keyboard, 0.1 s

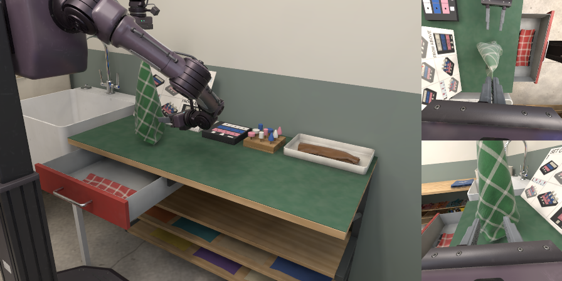R -171 447 1315, -79 20 58, 59 0 81, 46. L -277 186 1394, 0 100 0, -60 0 -80, 2. Base. Camera 1404, 1 38 92, 100 -2 0

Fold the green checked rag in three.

L> r3 e2 x2
